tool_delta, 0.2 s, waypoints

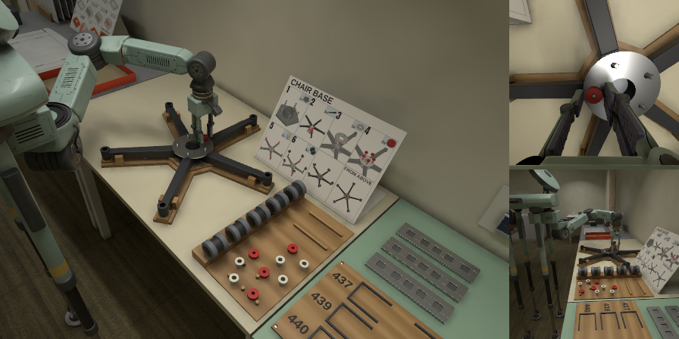R -128 746 1027, 0 100 0, -74 0 -67, 34. Base. Camera 828, 4 66 75, 100 -6 0

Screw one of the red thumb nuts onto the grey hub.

R500500499500500394500 B500500500
